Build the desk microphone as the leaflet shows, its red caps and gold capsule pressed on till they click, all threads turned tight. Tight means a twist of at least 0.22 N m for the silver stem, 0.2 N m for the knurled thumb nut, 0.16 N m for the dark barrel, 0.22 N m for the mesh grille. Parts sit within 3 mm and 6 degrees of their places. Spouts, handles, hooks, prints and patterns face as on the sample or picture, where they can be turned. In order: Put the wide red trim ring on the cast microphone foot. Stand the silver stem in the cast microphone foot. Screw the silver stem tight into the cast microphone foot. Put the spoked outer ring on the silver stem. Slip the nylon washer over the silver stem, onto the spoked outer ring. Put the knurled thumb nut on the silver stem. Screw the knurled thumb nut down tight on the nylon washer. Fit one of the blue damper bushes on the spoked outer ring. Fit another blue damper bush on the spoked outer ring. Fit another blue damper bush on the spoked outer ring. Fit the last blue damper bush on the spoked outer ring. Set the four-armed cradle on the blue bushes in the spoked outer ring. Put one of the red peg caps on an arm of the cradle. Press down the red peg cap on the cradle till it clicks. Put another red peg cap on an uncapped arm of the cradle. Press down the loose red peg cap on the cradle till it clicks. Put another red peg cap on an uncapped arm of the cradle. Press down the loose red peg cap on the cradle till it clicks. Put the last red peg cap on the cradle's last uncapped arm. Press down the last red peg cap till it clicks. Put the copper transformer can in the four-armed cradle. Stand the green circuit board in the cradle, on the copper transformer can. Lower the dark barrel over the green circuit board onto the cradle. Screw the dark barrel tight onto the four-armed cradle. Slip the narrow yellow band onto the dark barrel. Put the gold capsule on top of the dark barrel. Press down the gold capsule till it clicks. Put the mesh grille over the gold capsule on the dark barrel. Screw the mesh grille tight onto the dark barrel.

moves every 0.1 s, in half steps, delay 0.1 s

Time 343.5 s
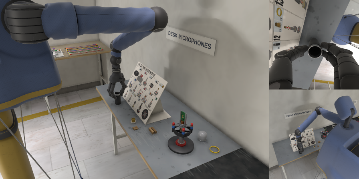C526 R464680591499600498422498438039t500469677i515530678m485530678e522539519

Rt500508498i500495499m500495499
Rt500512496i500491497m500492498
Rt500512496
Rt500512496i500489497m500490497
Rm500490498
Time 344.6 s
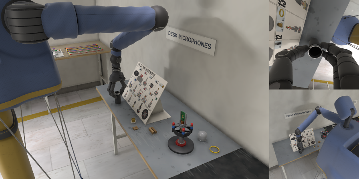C526 R465678590499600498424498435035t500471676i515529678m485529678e523538519

R537460452500478500500
R549462437500472500500e535450434
R558460425500468500500
R558458424500466500500
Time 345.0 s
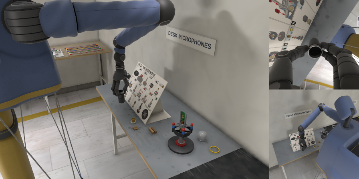C526 R472671581499600499434498425035t500471676i515529678m485529678e528529509

R560460420497466501500
R562458420497466501500e526450412
R561458422498466499500e523448410
R559458422500466500500e521450403
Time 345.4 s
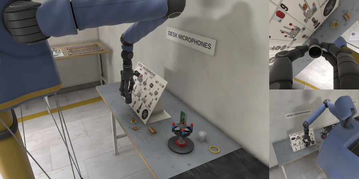C526 R487662562499600498458498409035t500471676i515529678m485529678e535518490

R561456422500466500500
R562458420498468499500
R562460420498468499500
R561458422497466501500e503460399
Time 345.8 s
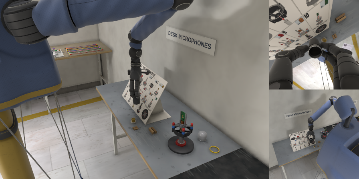C526 R500654545500600498481498402035t500471676i515529678m485529678e539508469

R559458422497466501500e498458401
R559458422498466499500e495462398
R559456422500466500500e492472390
R561458422498466499500e495508376
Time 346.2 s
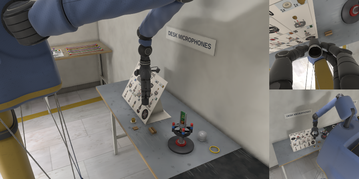C526 R514645528500600498506498400035t500471676i515529678m485529678e539499448

R561458422498466499500e493538363
R562460420498466499500e487532376
R562458420498466499500e478504392
R560456424499466497500e473486400
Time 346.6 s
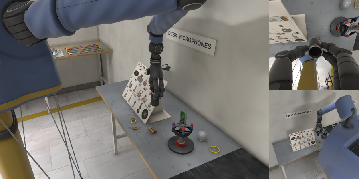C526 R527637511501600498531498405035t500471676i515529678m485529678e537502420

R560458426501466498500e469488405
R561458422498466499500
R562458420498468499500
R561458422498468499500
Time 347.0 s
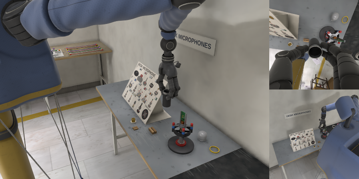C526 R540629495502600499553498415035t500471676i515529678m485529678e530500400

R555460427498468499500e468498431
R550464433498470499500e472498445
R544472446498476499500e476502450
R534482455498480499500e482508463
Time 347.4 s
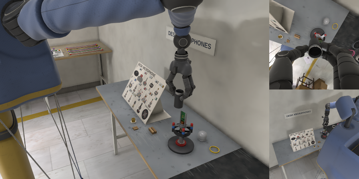C526 R553622479502600499571498429035t500471676i515529678m485529678e523499384

R522500470498486499500e491508479
R509516486499490497500
R501520496
R498514499
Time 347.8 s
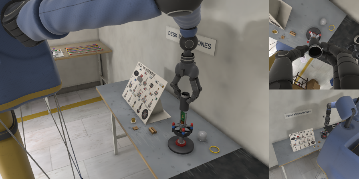C526 R557623474502600499577497436035t500471676i515529678m485529678e521501379

R497506501
R496500500
R496498500
hold
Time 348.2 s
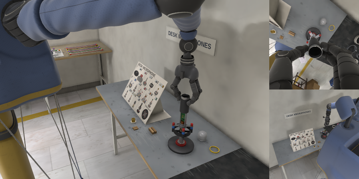C526 R557625473503600499577497436035t500471676i515529678m485529678e521502379

hold
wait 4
R495498502
R497500503499500502500
R497504503497500501500
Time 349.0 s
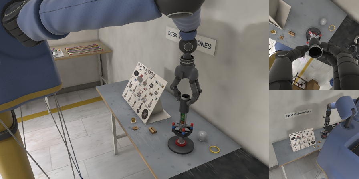C526 R557626474503600499577497436035t500471676i515529678m485529678e521502379

R497506503
R495506502498500499500t500511497m500490497
R496506500
R496508500
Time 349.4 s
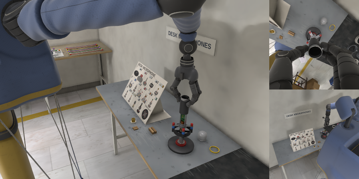C526 R557627474502600497577496436035t500471676i515529678m485529678e522502382

R496508500
R498508499
R498508499
R497508501
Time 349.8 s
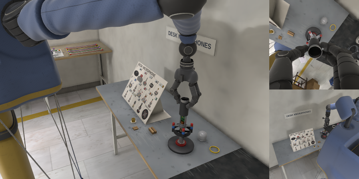C526 R557630474502600497577496436035t500471676i515528678m485528678e523503382

R496506500
R496506500
R496508500
R497508501e504518501
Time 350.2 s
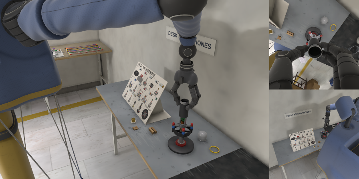C526 R557632474502600497577496436035t500471676i515528678m485528678e523504382

R497508501e503526497
R497506501500500500500e502526494
R496508499e502514501
R497506501e502508501
